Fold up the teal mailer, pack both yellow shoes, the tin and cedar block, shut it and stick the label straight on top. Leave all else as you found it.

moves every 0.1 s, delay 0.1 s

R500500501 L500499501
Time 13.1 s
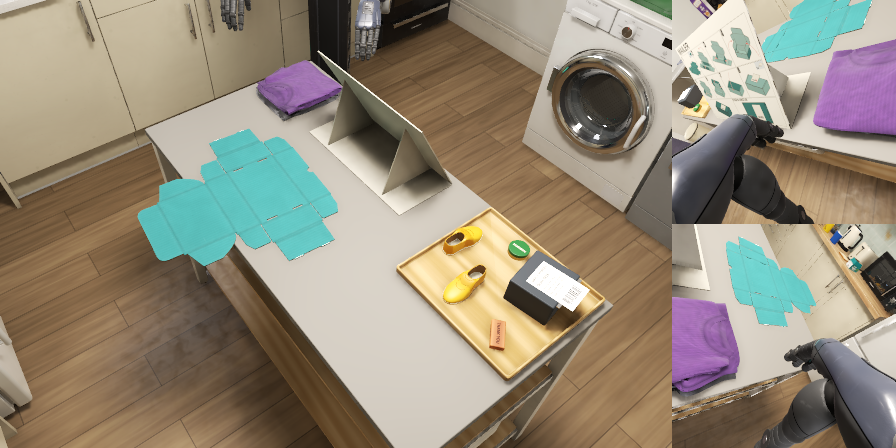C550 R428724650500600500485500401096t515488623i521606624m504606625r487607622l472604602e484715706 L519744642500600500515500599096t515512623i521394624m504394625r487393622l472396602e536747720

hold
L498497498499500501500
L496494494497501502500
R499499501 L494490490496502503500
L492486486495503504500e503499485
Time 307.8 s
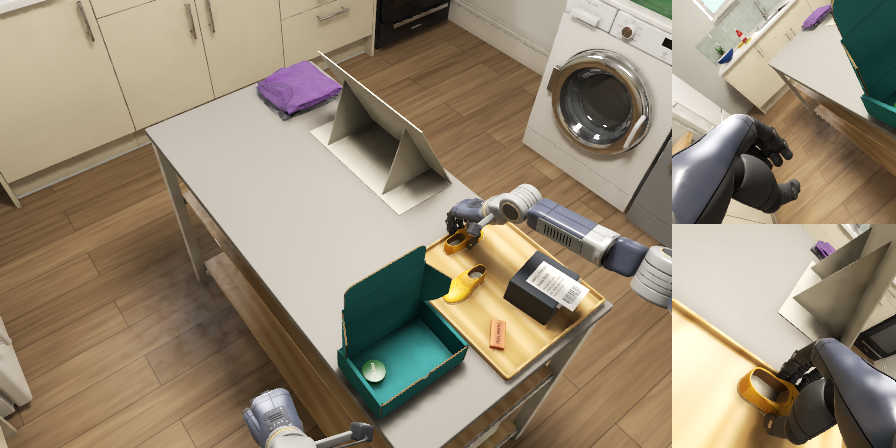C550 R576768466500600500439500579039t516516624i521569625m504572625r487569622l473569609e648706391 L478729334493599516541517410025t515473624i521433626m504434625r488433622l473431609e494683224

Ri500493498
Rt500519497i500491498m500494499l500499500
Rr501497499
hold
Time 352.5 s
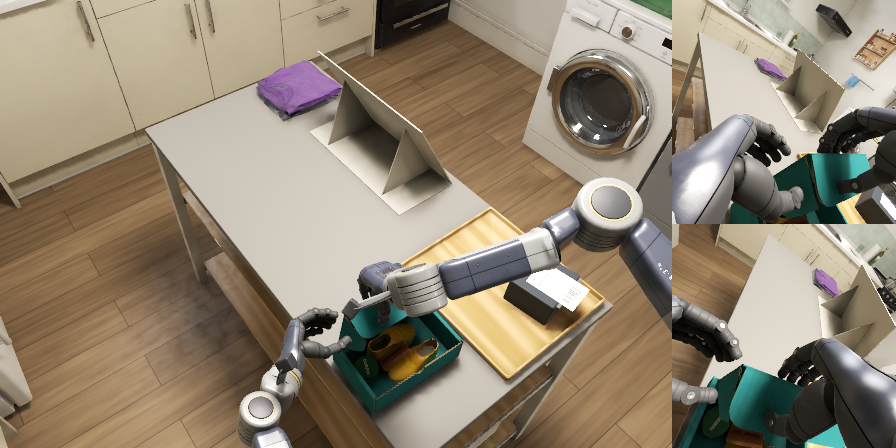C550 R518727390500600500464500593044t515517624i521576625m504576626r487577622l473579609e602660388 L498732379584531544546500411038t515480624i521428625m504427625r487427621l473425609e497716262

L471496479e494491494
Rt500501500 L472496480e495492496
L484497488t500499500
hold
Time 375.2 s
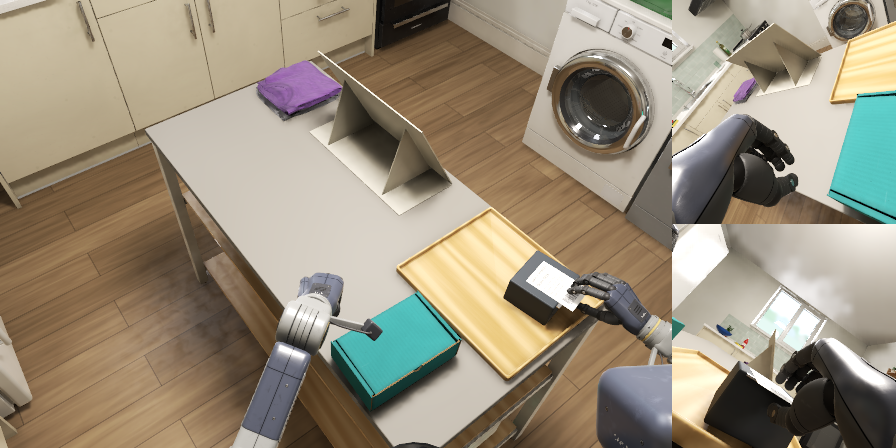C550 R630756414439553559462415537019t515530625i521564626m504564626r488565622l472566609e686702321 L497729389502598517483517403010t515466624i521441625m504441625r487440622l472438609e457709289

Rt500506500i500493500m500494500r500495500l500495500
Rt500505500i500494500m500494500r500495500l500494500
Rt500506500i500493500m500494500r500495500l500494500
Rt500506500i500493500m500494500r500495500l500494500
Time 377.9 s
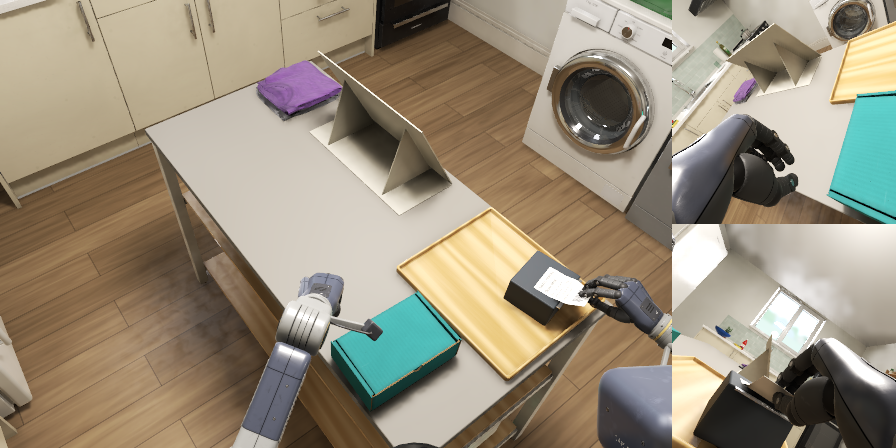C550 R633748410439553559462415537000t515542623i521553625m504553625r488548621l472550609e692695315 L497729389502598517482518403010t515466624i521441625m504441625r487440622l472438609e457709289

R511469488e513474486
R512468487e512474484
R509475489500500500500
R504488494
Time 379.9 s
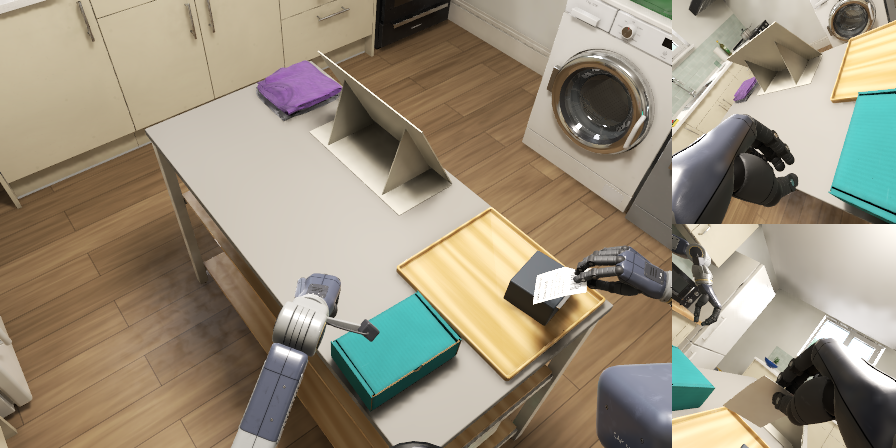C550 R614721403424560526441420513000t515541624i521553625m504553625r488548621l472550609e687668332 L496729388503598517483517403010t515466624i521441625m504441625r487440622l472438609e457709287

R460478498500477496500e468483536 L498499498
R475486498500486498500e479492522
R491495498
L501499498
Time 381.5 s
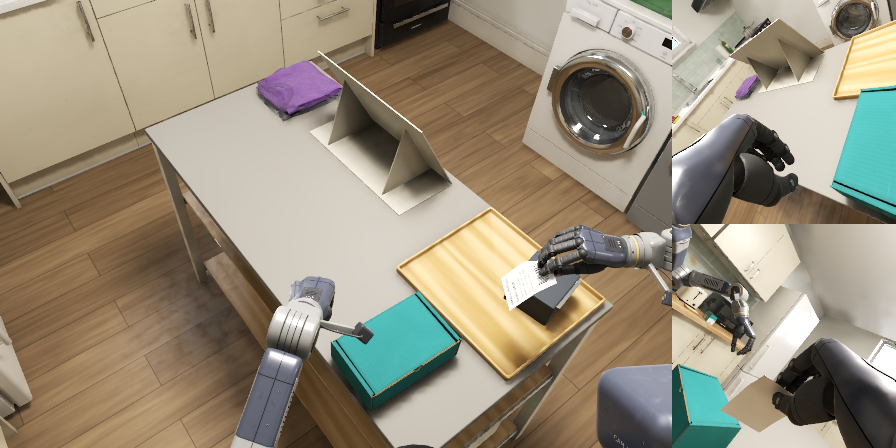C550 R597714403423564502436423495000t515541624i521553625m504553625r488548621l472550609e677664348 L492729386503598517486517402010t515466624i521441625m504441625r487440622l472438609e458709282

B506484555
L501499499 B507482564
B508480570
B508479573
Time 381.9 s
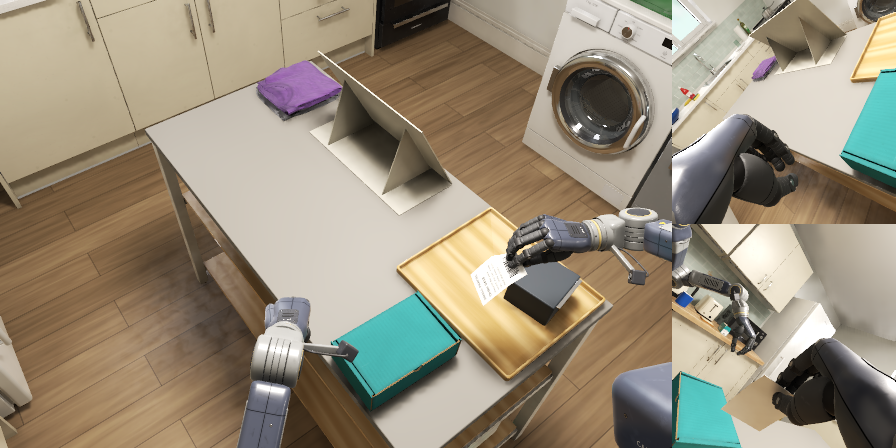C550 R580714408424564489438423484000t515541624i521553625m504553625r488548621l472550609e667664369 L480729372500598517504517402010t515466624i521441625m504441625r487440622l472438609e465709263

B508478574
B508479573
B508480570
B507482564
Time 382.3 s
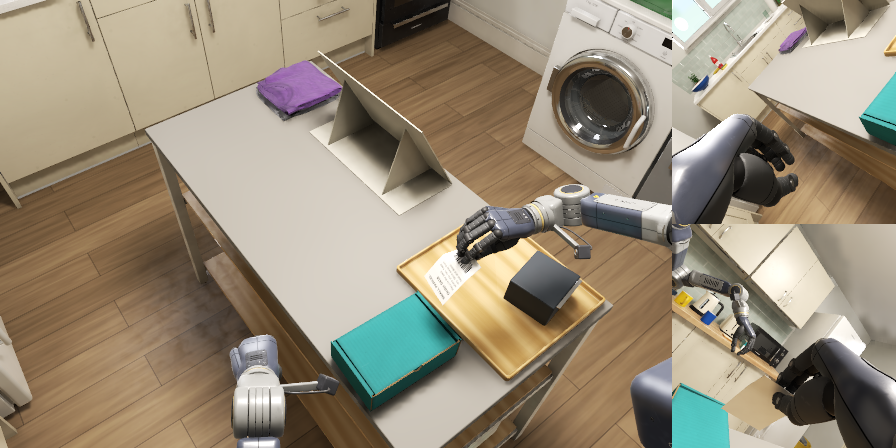C550 R557714410428564472443423470000t515541624i521553625m504553625r488548621l472550609e651664391 L468729353496598517525518405010t515466624i521441625m504441625r487440622l472438609e477709243

B506484555
B505487544
B503491532
B502494520
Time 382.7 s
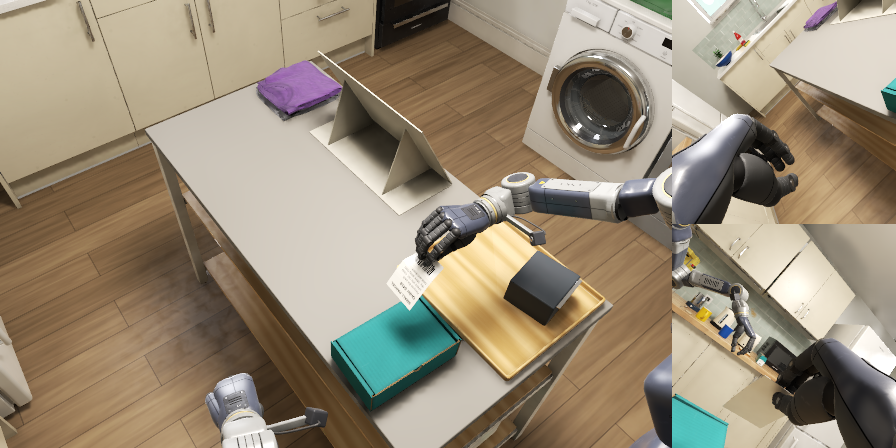C550 R541714408433564461449423462000t515541624i521553625m504553625r488548621l472550609e639664403 L462729338493598516540517410010t515466624i521441625m504441625r487440622l472438609e487709232

hold
hold
hold
hold
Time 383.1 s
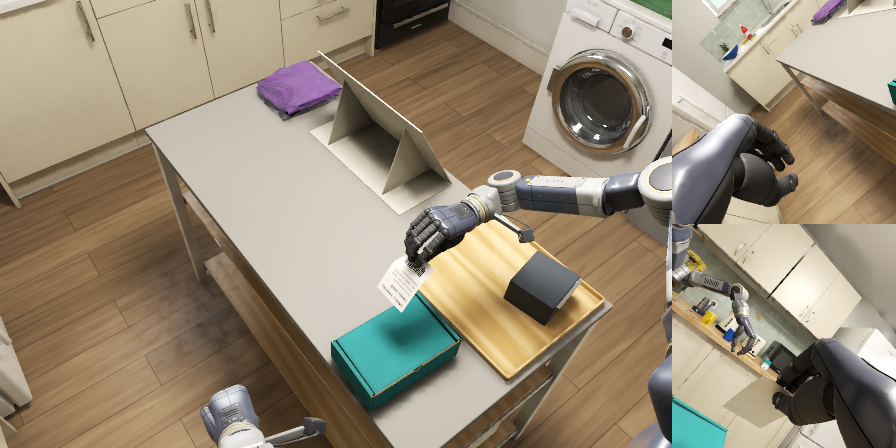C550 R539714408434564460450423461000t515541624i521553625m504553625r488548621l472550609e638664404 L461729336493598516542518411010t515466624i521441625m504441625r487440622l472438609e488709231

R498505493 L515501511498505500500
R496510488 L530503522495510499500
R495512486 L535504527493512499500
R495512486 L534504527494512499500e480489531
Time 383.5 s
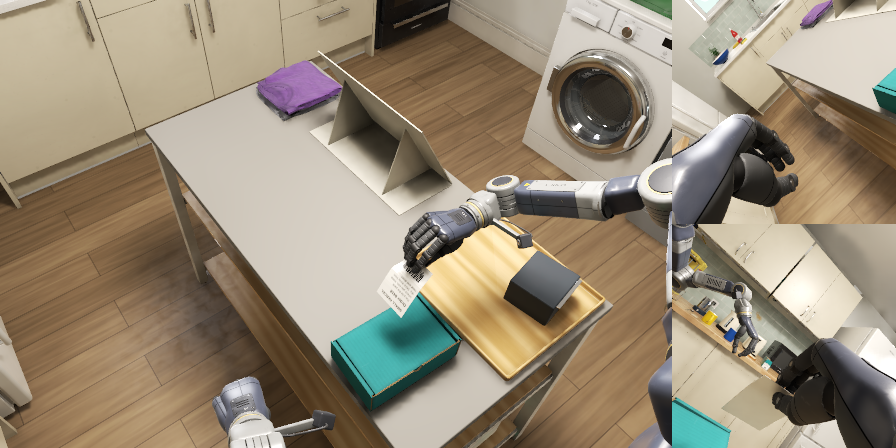C550 R538717404434564460449423461000t515541624i521553625m504553625r488548621l472550609e638666404 L469730342495599512533513407010t515466624i521441625m504441625r487440622l472438609e482707239

R495512485500501500500i500493498m501497498 L535503526494512499500e481488532
R495512484 L535503525494512499500e484490536
R496511485 L535503525494512499500e487491538
R495512486 L535504526494512499500e489491540
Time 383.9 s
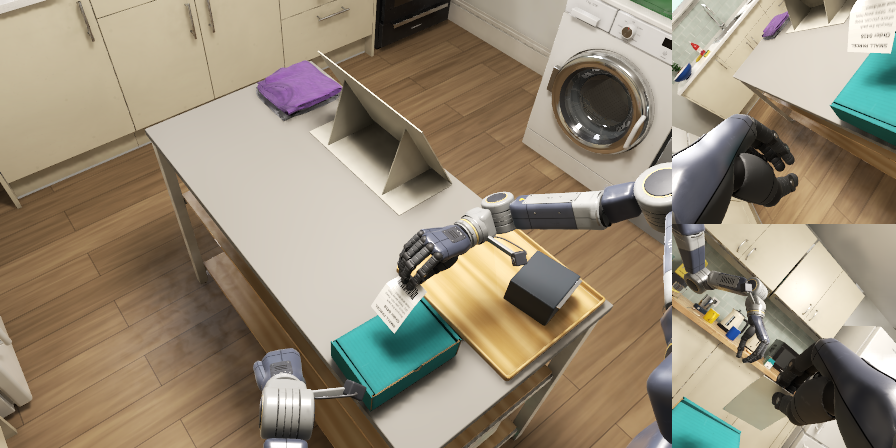C550 R535723398434564460449423461000t515541624i521552626m504553624r488548621l472550609e637669404 L484732354498600503516503401010t515466624i521441625m504441625r487440622l472438609e475702254

R495512486501501500500 L534504526495512499500e492491542
R495512485 L534504526495512499500
R495511485 L535503526494512499500
R495510486 L533502524495511500500
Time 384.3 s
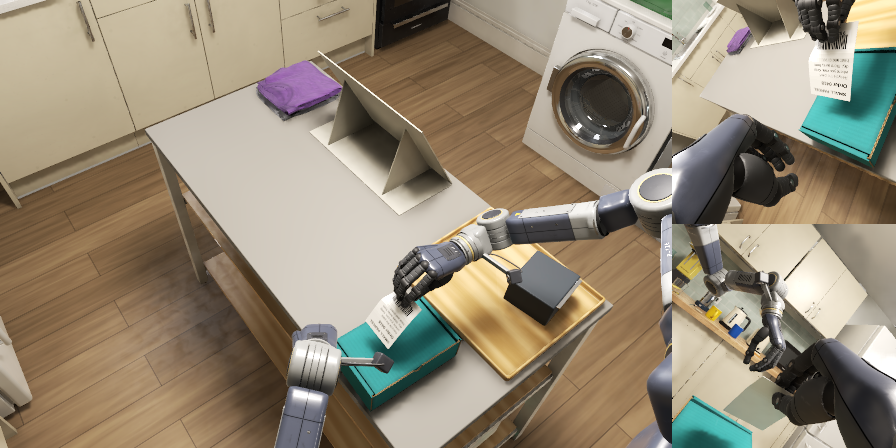C550 R533728392434564461449423461000t515541624i521552626m505553624r488548621l472550609e637673404 L498734365499600494497494400010t515466624i521441625m504441625r487440622l472438609e473699273

R498506491 L520501514497507500500
R500502496 L507500504
hold
hold
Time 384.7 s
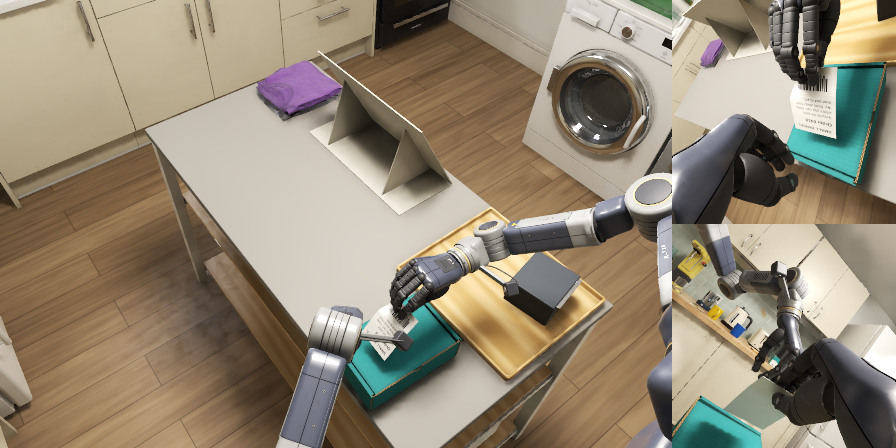C550 R532731390433564461449423461000t515541624i521552626m505553624r488548621l472550609e637674404 L506735371499599489489489401010t515466624i521441625m504441625r487440622l472438609e473698280

hold
L500500499
R499504500499501497500
R497511501496503491500
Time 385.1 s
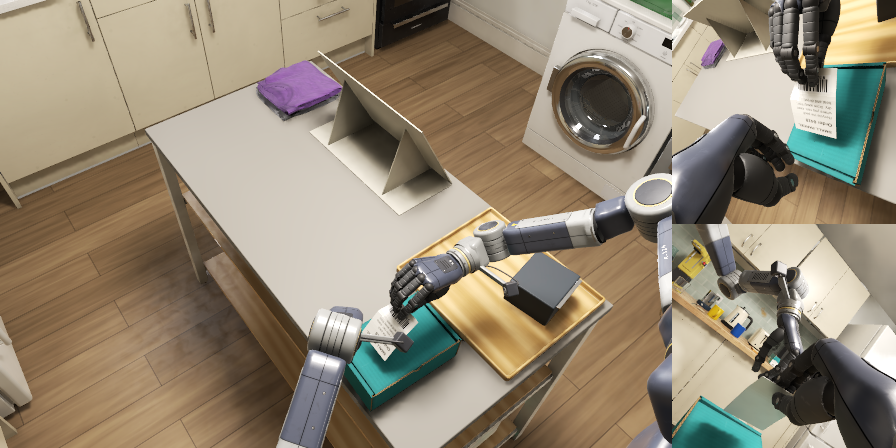C550 R532731389434564461448423462000t515541624i521552626m505553624r488548621l472550609e636674404 L505735371499599490489490401010t515466624i521441625m504441625r487440622l472438609e473698279

R498515501496503490500
R500513500498502495500
R504511501e502511499
R510511505e507513498
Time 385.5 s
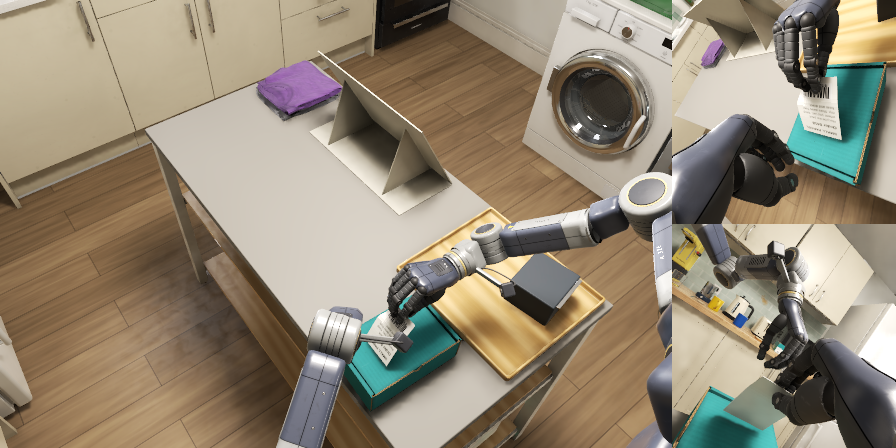C550 R531737390439569460439428467000t515541624i521552626m505553624r488548621l472550609e635676404 L505735370499599490489490401010t515466624i521441625m504441625r487440622l472438609e473698279

R512511507 L503502501
R510510505 L508506504
R508508504 L512511506e503502510
R507508503 L515515508
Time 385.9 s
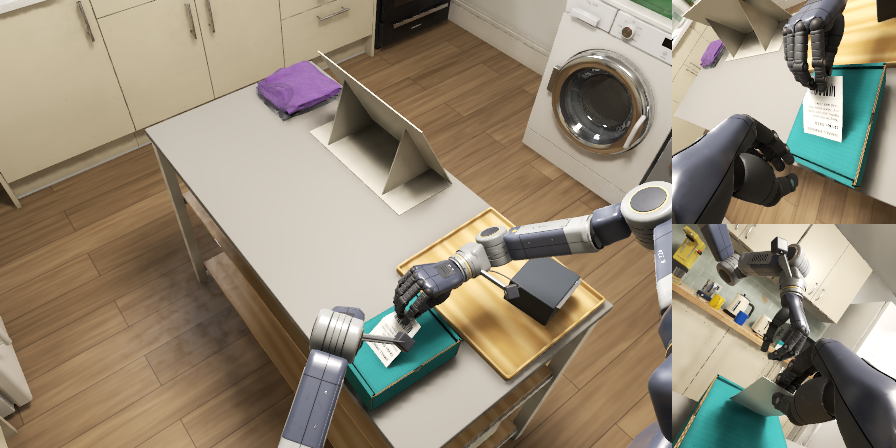C550 R535741393439569461440428467000t515541624i521552626m505553624r488548621l472550609e637679404 L507736371499599490489490401010t515466624i521441625m504441625r487440622l472438609e474698281

R506507503 L516516509
R505507502i499493497m500498500 L517516510
R506509502e502514498 L517515510
R507512503e505518496 L518513510
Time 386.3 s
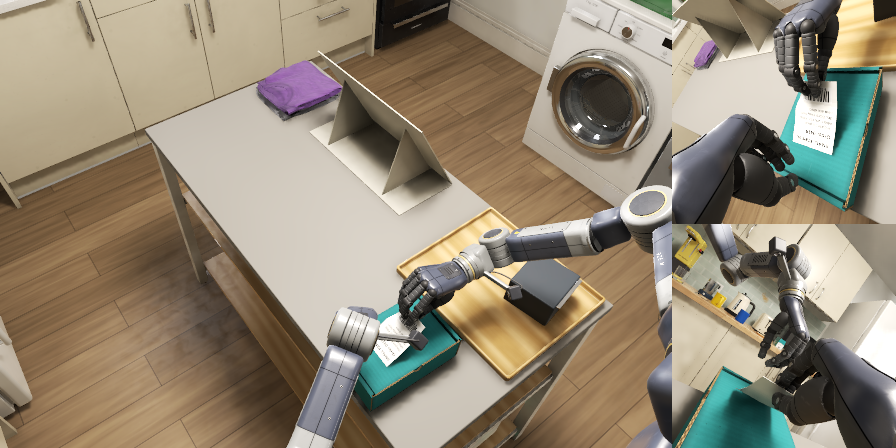C550 R538745394439569461440428467000t515541624i521552625m505553625r488548621l472550609e638683403 L514744377499599489489489401010t515466624i521441625m504441625r487440622l472438609e477702287

R506514503e500515497 L518513510
R505513502 L517514510
R504509501 L515516508
L510518505
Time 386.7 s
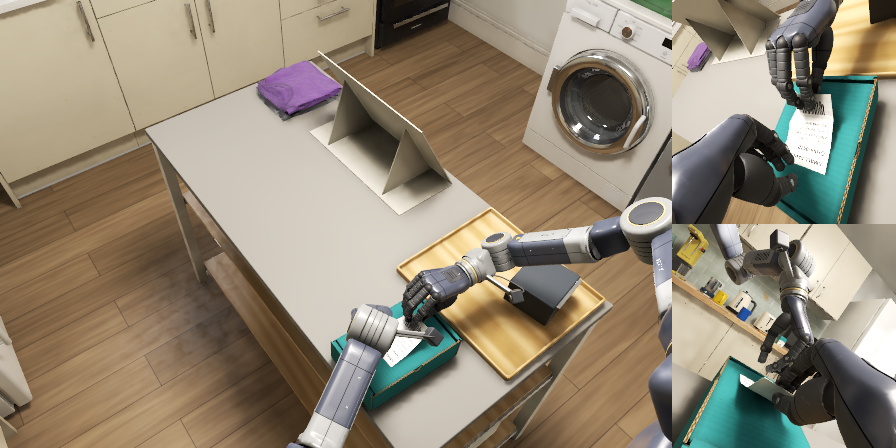C550 R540751396439569461440427467000t515541624i521551625m504553625r488548621l472550609e638688402 L522750381499599489489489401010t515466624i521441625m504441625r487440622l472438609e481704293

R500500499 L506517502
L502514500
L500508499e500501500
Lm500499500
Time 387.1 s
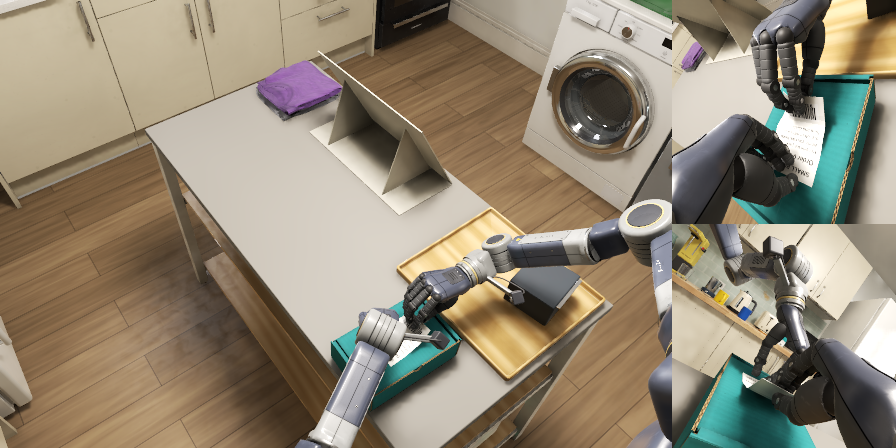C550 R541751396439569461440428467000t515541624i521551625m504554625r488548621l472550609e638688402 L524756383499600490489490401009t515466624i521443625m504442625r487440622l472438609e482707294

Rt502508498i499494498m500497498
Li500497501m499498501
Li500496501m499497501
hold
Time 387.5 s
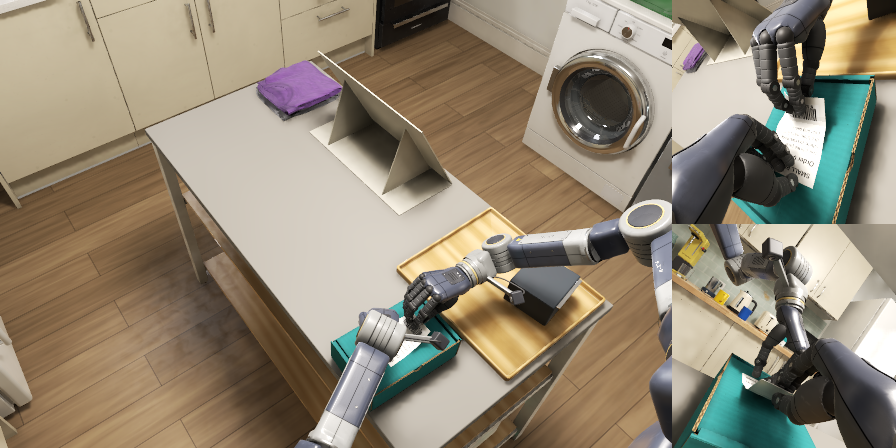C550 R541752396439569461440428467000t515541624i521551625m504554625r488548621l472550609e638688402 L524756383499600491489491401008t515466624i521443624m504442625r487440622l472438609e482706294

Li500495502
R499499499 L499505497
Li501495502m500497502
Li501494502
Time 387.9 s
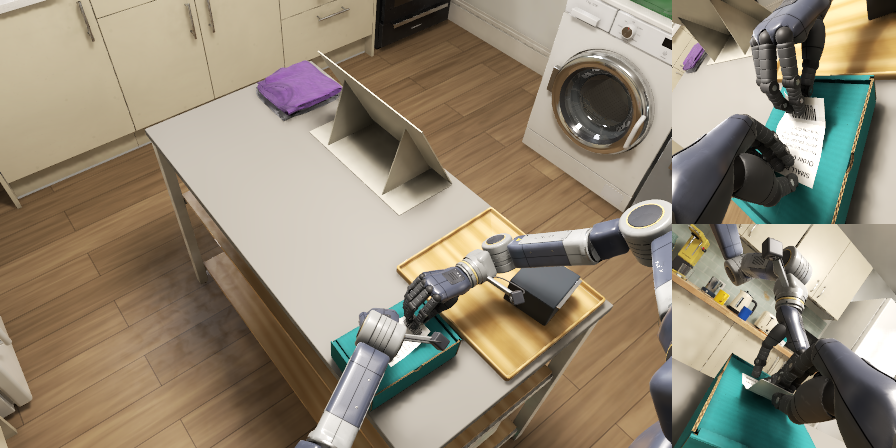C550 R541751396439569461440428467000t515541624i521551625m504554625r488548621l472550609e638688402 L524756383499600491489491401009t515466624i521443625m504441625r487440622l472438609e482706294

hold
Li501493502m500497502
Rt501506498i500496498m500497499
Rt500502499i500499499m500499499 Li501492502
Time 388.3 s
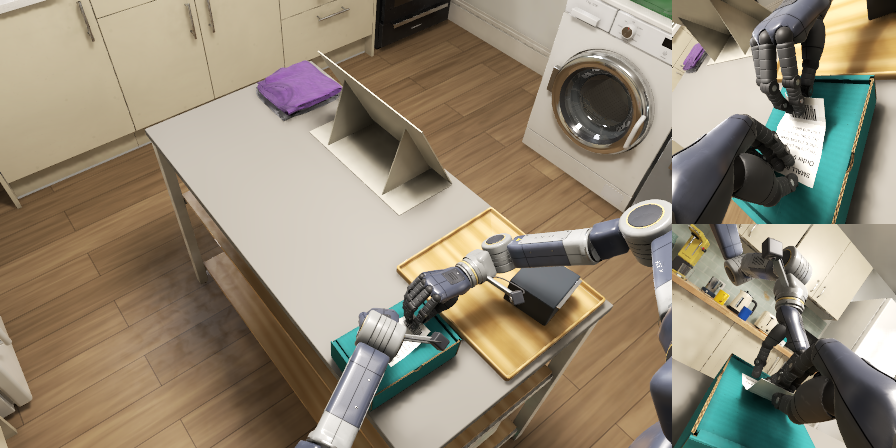C550 R540751396439569461440428467000t515541624i521551625m504554625r488548621l472550609e638688402 L524756383499600491489491401009t515466624i521443625m504441625r487440622l472438609e482706294

Rt500499500i500501500m500501500r500501500l500501500 L500506498
Rt500498500i500502500m500502500r500503500l500503500
Rt500496500i500503500m500504500r500504500l500504500 Li500491502m500496502
Rt500495500i500505500m500505500r500505500l500505500
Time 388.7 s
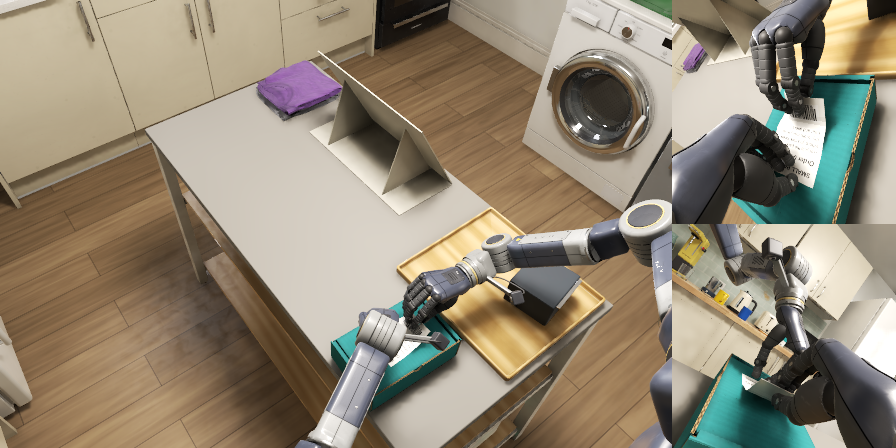C550 R540751396439569461440428467000t515539624i521553625m504555625r488550621l472552609e638688402 L524756383499600491489491401009t515466624i521443625m504441625r487440622l472438609e482706294

Rt500490500i500510500m500507500r500509500l500510500 Li500490503
Rt500490500r500508500l500508500
Rt500491500r500509501l500506500 Li501490503
Rl500506500 Li501489503
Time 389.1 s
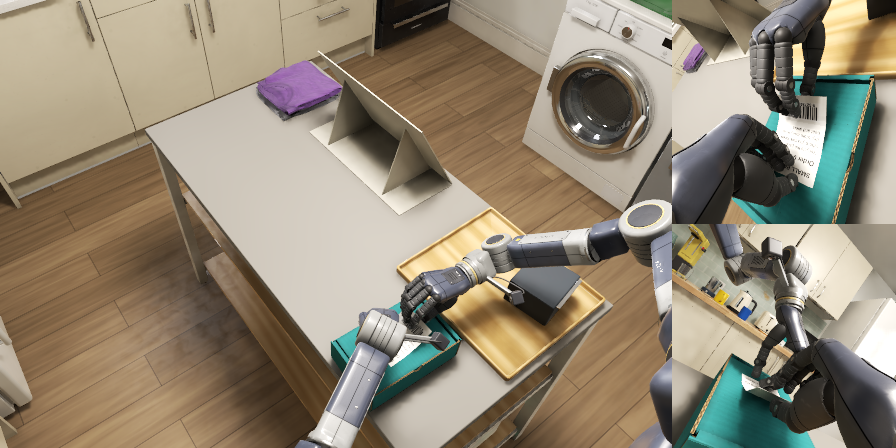C550 R540751396439569461440428467018t514529624i521562625m504562625r488559621l472561609e638688402 L524756383499600491489491401009t515466624i521443625m504441625r487440622l472438609e482706294

R500500500t501497500r499504501l500504500
Rt501499500
Rt501500500 Li501488503m500496503
Rt501501500
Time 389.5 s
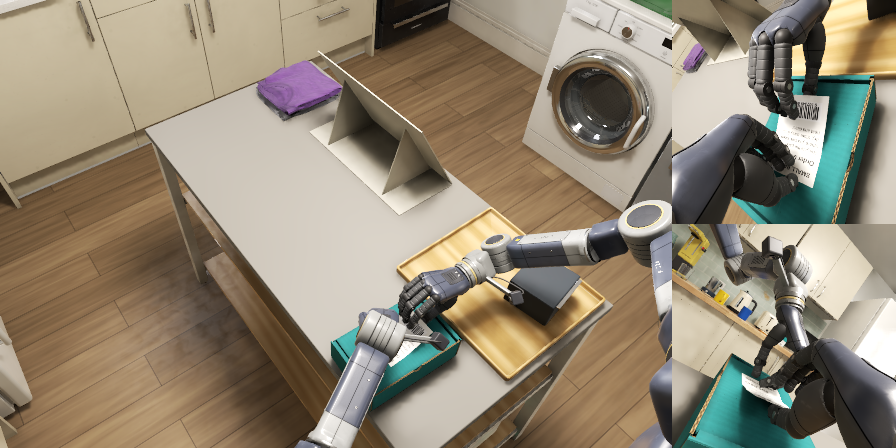C550 R540751396439569461440428467022t515526624i521563625m504563625r487564622l472566609e638688402 L524756383499600491489491401009t515466624i521442625m504441625r487440622l472438609e482706294

Rt501502500 L500507498
R504500502 Li501488502
R507500504t501502500
R510500506 Li500488502m499495502
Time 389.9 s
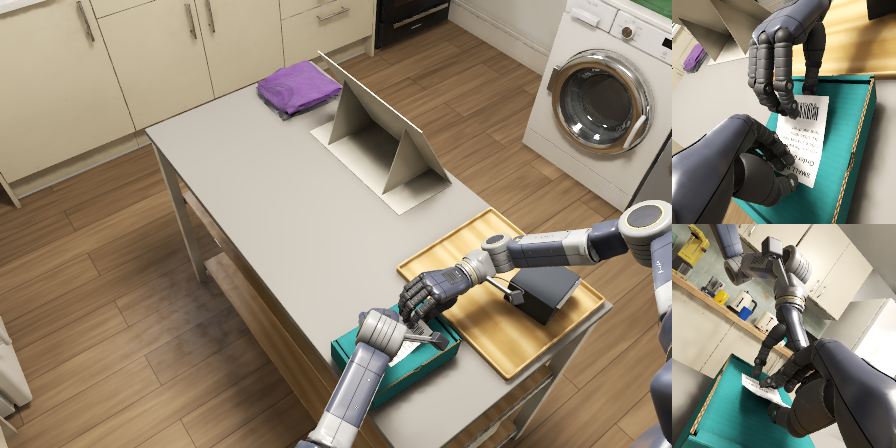C550 R541752396439569461440428467019t515529624i521563625m504563625r487564622l472566609e639688402 L524756383499600491489491401010t515466624i521440626m504441626r487440622l472438609e482706294

R511499506t500501500
R511500507
R512500508e508506497
R512501509e508508496 Li501490502m500495501
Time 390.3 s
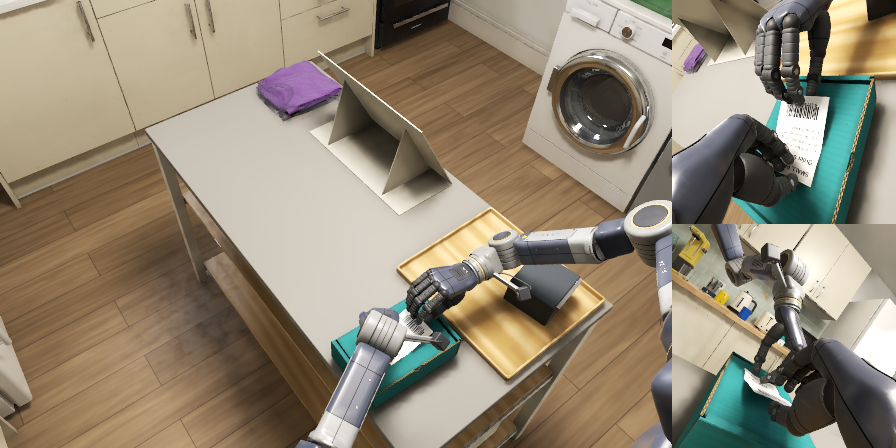C550 R546751400439569461440428467018t515530624i521563625m504563625r487564622l472566609e642688401 L524756383499600491489491401011t515466624i521440625m504441626r487440622l472438609e482706294

R511502510e503505498
R507506506 Li501491502
R502510501
R500512500
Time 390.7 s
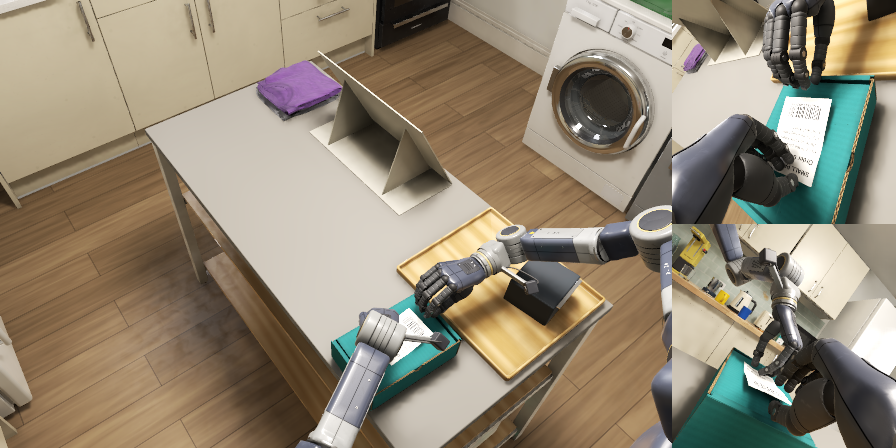C550 R550753403439569461440428467018t515530624i521563625m504563625r487564622l472566609e642691400 L524756383499600491489491401011t515466624i521440625m504440625r487440622l472438609e482706294

R500511499
R500509499t499494502 Li501492503m500497502
R499507499t498490503
Rt498487503 Li501492502m500498501
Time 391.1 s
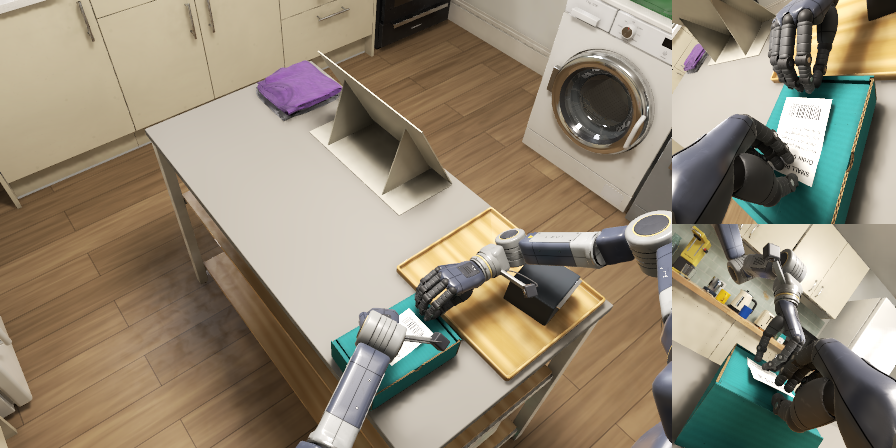C550 R550756403439569461440427467009t516540622i521563625m504563625r487564622l472566609e641692400 L524756383499600491489491401012t515466624i521440626m504439626r487440622l472438609e482706294

Rt498485504 Li501492502
Rt498483504 L500508498m500499501
Rt498481504 L504507500i501492502
Rt498480504 L509506504m500499501
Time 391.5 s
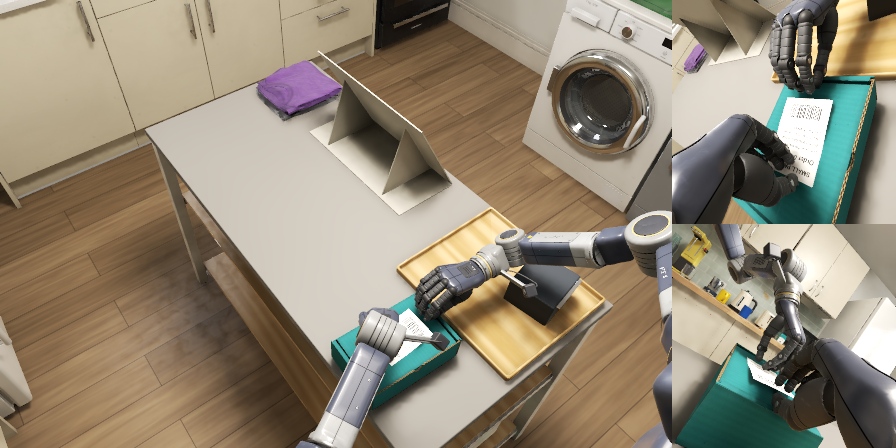C550 R550755403439569461440427467009t516539623i521563625m504563625r487564622l472566609e641692400 L524756383499600491489491401011t515466624i521440626m504439626r487440622l472438609e482706294

Rt498478503 L516506507
Rt498477503 L520506510i501491502
Rt497477503 L521505511m500498501
Rt497476503 L521505512i501489502
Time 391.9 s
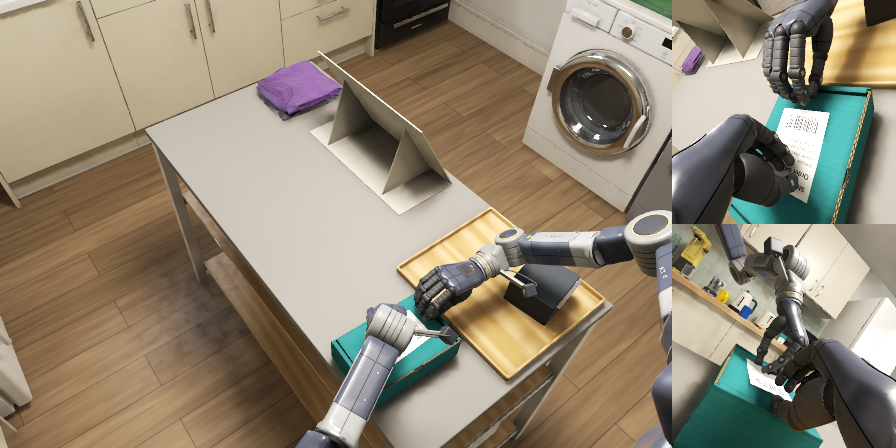C550 R549755403439569461440427467012t516536623i521563625m504563625r487564622l472566609e641692400 L530756387499600491489491401009t515466624i521443625m504441625r487440622l472438609e486706301

Rt497475503 L521505512
Rt497474503 L520505511e511498517
Rt497473502 L513505507e506497511
Rt497472502 Li501490502m500497501
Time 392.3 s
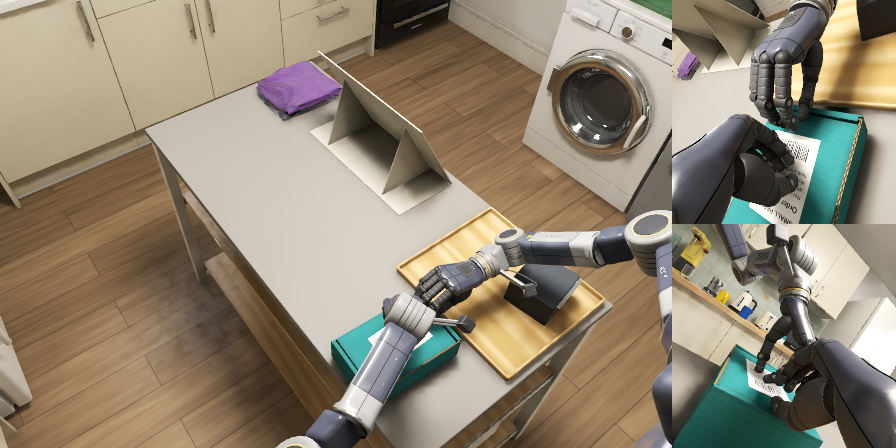C550 R549755403439569460440427467012t516536623i521563625m504563625r487564622l472566609e641692400 L538756392499600490489490401010t515466624i521441625m504441625r487440622l472438609e489705308

Rt497471502
Rt497470502m500502501 Lm499496501
hold
Rt496469502m500503501 L499505504i501490503
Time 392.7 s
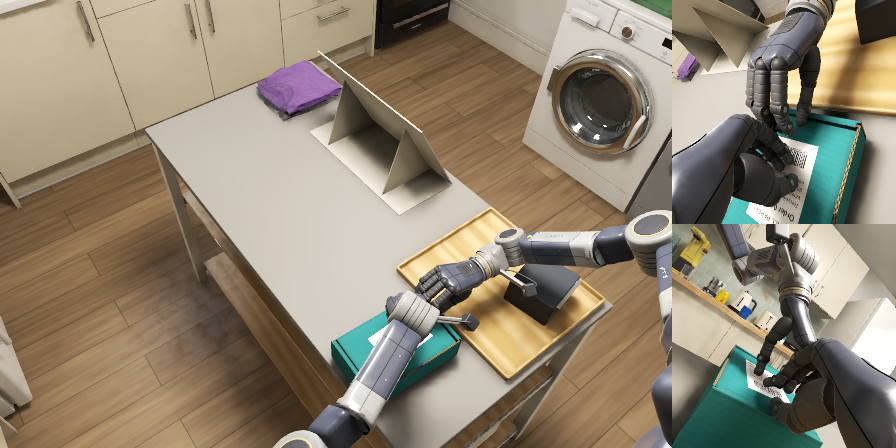C550 R549755403439569461440427467013t516534623i521563625m504561625r487564622l472566609e642692400 L538756392499600491489491401010t515466624i521441625m504441625r487440622l472438609e489705308

Rm499504501 L496505508
Rt496468502 L494504511i500488503m500496502
Rm500505502 L491505511
Rm500505502 L485505501i500487503
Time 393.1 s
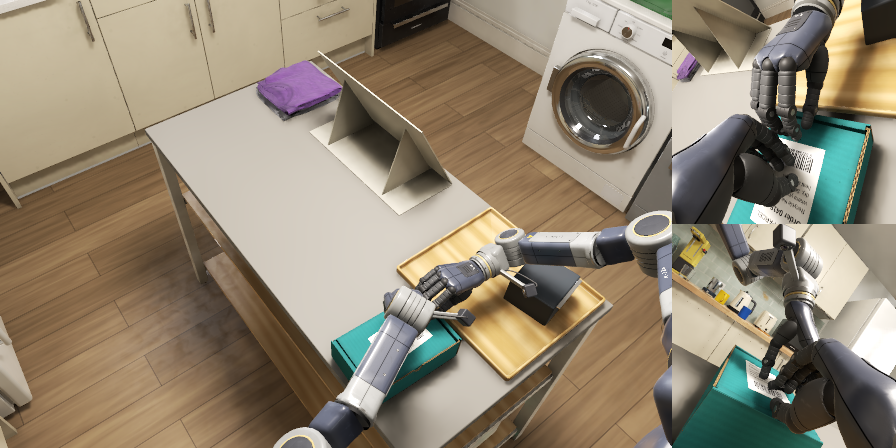C550 R549754403439568460440427467015t515533624i521563625m503564625r487564622l472566609e641692400 L536756396499600491489491401010t515466624i521442625m504441625r487440622l472438609e490704309

Rt497468502m500502501 L477505490
Rm500499499 L471506484i500490502m500498501
Rt497467501m500498499 L470508482i500494501m500502500e486502477
L470509481i499499500m500503499e487501477
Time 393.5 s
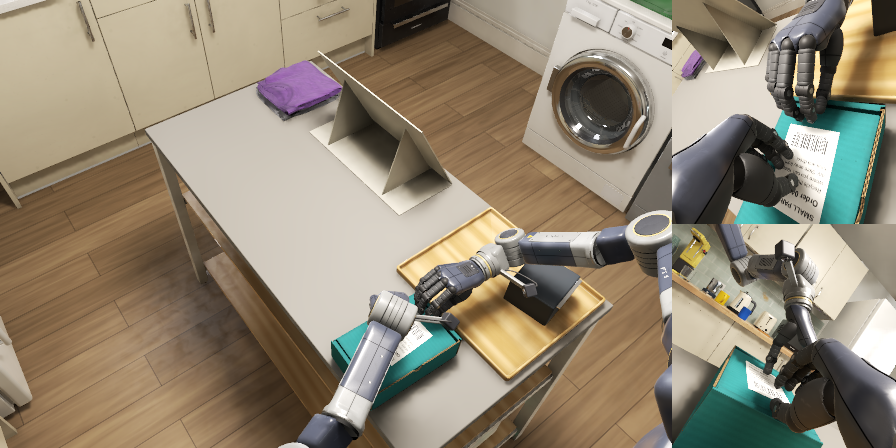C550 R549754403438568460440427467016t515533624i521563625m504565626r487564622l472566609e641692400 L527755391500600492488492401017t515466624i522430628m504438627r487440622l472438609e485705301

Rt497466501 L472509480i499503500e489502477
Rt497466501m500499500 L487509479i499507499
Rt497466501 L502509477i499509498
Rt497465501 L510509476i499513498
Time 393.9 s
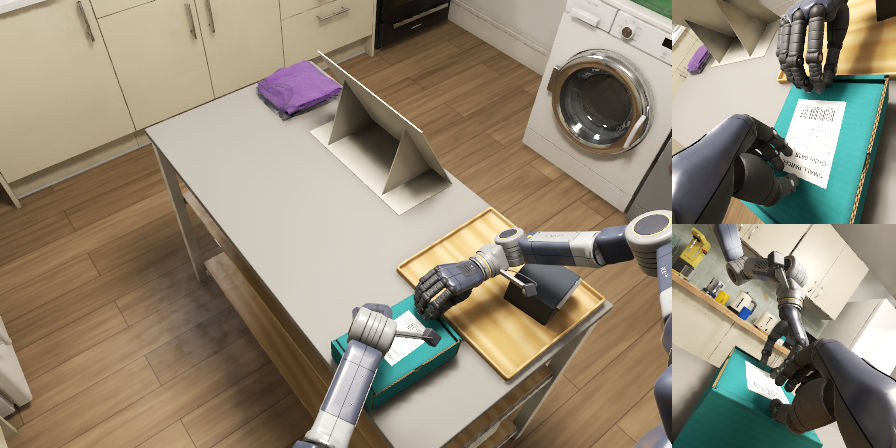C550 R549754403439568460440427467016t515533624i521563625m504564625r487564622l472566609e641692400 L521755384500600493489493401017t515466624i521428628m504440626r487440622l472438609e482706294

L514508478i499513497
L519507492i499509498
Rt496465501 L524505507i500505499e508499520
L527503514e510496527
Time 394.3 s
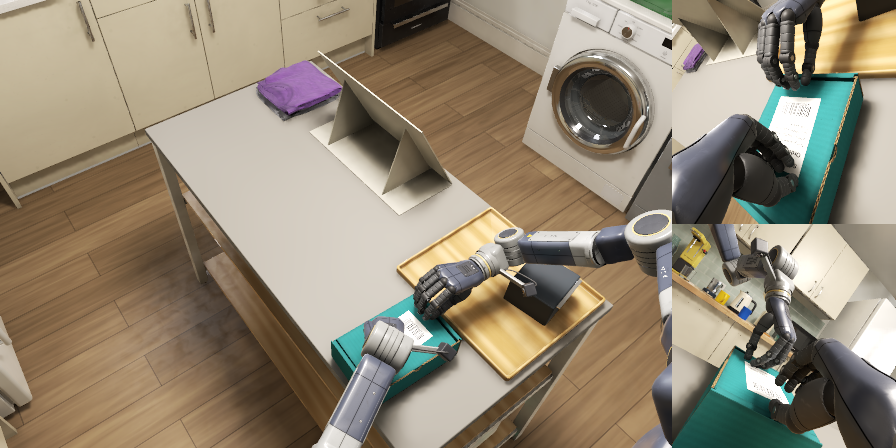C550 R549754403439568460440427467017t516532624i521563625m504563625r487564622l472566609e641692400 L529757380499600491489491401006t515466624i520446624m504443624r487440622l472438609e483708294

L527503516i501498501m500497502
Rt495465500 L527502517i501495501m500496502
R501510500 L524501515i501494502m500495503
R501502500 L512493507i500493502m500494503
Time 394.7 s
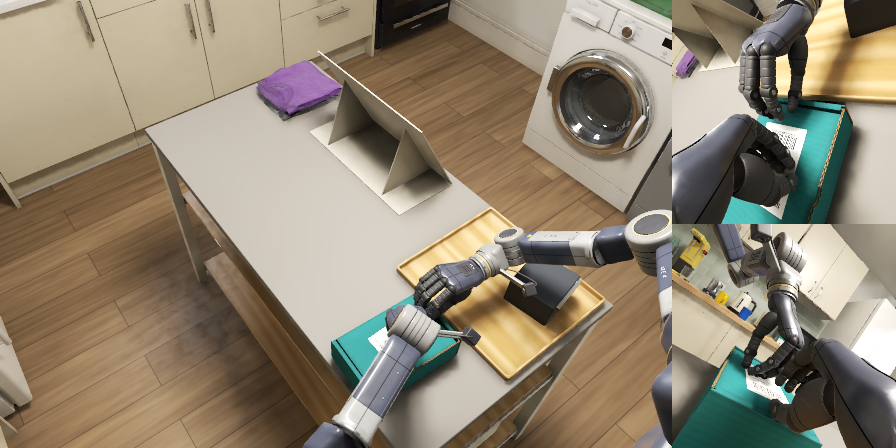C550 R549754403439568460440427467017t516532624i521563625m504563625r487564622l472566609e641692400 L540756387498599490489490401006t515466624i521446624m504444624r487440622l472438609e489708305

R502492500t496466500 L500483500i500493502m500494503
R502485501t497474501 L494477496i500497500m500498500e492488499
R501483499t498483500 L494477494i500500499m500501499
R501488498t499494500 L496486495i500501500m500502499
